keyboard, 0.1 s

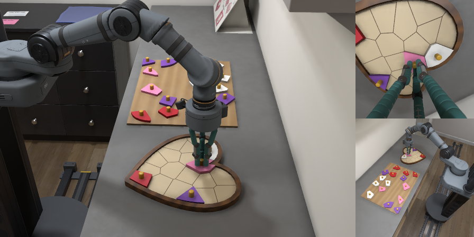R 69 785 934, 0 100 0, 4 0 100, 14. Base. Camera 1622, 0 56 83, 100 0 0

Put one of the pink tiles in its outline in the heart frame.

> x6
